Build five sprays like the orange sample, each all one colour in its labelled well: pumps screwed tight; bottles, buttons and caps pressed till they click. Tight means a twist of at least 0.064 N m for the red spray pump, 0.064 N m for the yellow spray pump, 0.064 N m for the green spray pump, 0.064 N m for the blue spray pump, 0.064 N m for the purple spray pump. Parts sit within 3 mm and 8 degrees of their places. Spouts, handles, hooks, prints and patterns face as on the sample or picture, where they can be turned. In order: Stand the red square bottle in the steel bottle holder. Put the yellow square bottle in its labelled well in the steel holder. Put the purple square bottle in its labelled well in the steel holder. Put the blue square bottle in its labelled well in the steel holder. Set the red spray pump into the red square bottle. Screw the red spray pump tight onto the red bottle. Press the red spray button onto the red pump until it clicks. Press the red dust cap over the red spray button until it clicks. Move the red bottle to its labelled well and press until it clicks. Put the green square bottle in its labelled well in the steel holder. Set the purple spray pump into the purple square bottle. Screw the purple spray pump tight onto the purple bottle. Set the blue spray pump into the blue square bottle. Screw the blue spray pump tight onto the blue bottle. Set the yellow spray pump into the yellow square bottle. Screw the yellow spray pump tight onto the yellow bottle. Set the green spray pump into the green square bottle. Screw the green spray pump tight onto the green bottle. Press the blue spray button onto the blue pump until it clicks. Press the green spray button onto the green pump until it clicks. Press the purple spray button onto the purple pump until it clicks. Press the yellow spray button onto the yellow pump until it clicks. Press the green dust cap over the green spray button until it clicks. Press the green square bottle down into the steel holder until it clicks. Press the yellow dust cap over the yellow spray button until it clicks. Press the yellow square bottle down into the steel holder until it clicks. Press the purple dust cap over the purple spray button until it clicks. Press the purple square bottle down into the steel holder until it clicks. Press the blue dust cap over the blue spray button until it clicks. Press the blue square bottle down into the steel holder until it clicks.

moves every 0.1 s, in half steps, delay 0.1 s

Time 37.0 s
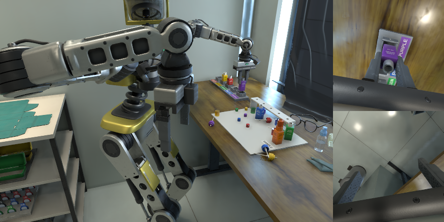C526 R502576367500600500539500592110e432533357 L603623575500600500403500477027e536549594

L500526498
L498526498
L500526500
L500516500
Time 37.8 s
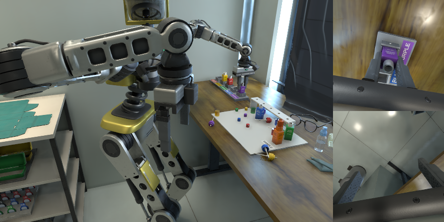C526 R502576367500600500539500592110e432533357 L603630575500600500403500477027e538549593

L500502500500500500500
hold
L500502500500500500514
hold
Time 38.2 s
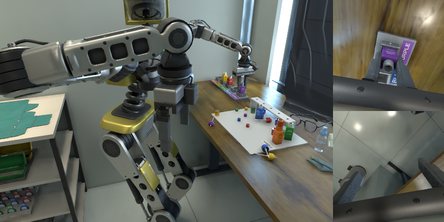C526 R502576367500600500539500592110e432533357 L603630575500600500403500477032e538549593

hold
hold
L500494500
L500470500
L500446494500504500503
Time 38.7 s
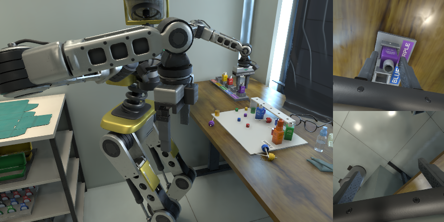C526 R502576367500600500539500592110e432533357 L603629575500600500403500477041e538549593

L499438464500520500500
L502446428500538500500
L503466396502552500500
L502488376500562500500
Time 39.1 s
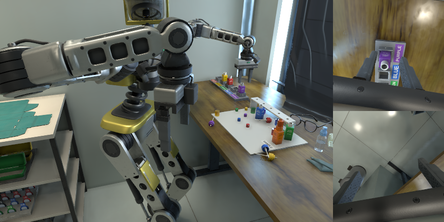C526 R502576367500600500539500592110e432533357 L604617564501600500400501496044e537548593

L500500370500566502500
Re500500500 L500504370500568502500e570484452
L502506370500568500500
L502506372498566500500
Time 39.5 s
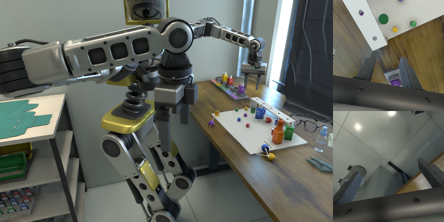C526 R502576367500600500539500592110e432533357 L604616536500600500411500545044e551546585

L500510380498562500500
L501510392500556500500
L501510416500542500500
L500508440498530500500
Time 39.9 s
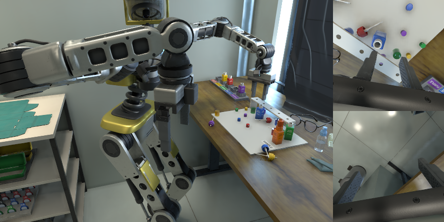C526 R502576367500600500539500592110e432533357 L604618511500600501439499579044e565544571

L501504470498516500500
hold
L500500500
Le498492502
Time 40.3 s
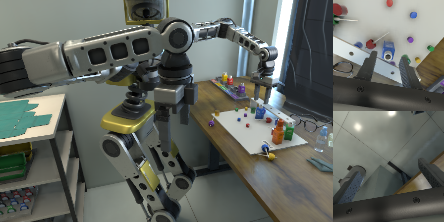C526 R502576367500600500539500592110e432533357 L605619505500600500448500585044e569545565

hold
hold
L502516500500496500500
L502534500500492500500
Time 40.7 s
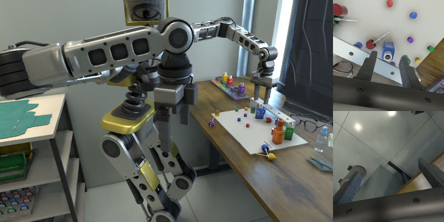C526 R502575367500600500539500592110e432534357 L605620505500600500447500585044e569544565

L502544500
L500544502500496500500
L500538502
L500528500
